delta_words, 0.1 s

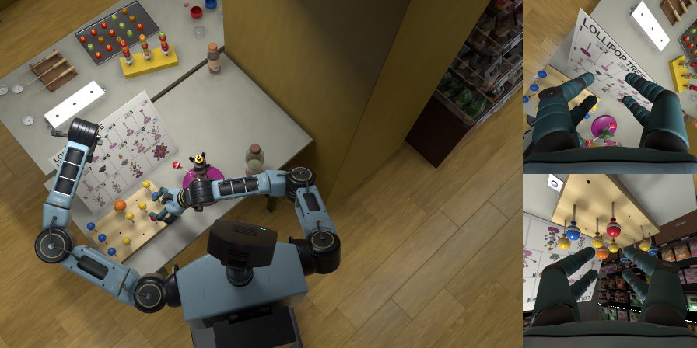R -290 1728 571, -69 72 2, -8 -4 -100, 37, tips 19 -27 131, 19 26 131, -19 26 131, -19 -26 131. L -494 1549 713, -25 93 27, 15 -23 96, 40, tips 19 28 131, 19 -28 131, -19 -27 131, -19 27 131. Base. Camera 1897, 2 93 37, 100 -3 0

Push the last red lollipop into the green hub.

R left 25 down 27 near 7 tipaway 2 ccw 2 tipleft 2 open 1t500500500i500500500m500500500r500500500 L left 71 up 5 away 33 tipaway 1 tipleft 1 close 1i500500500m500500500r500500500 B500500500
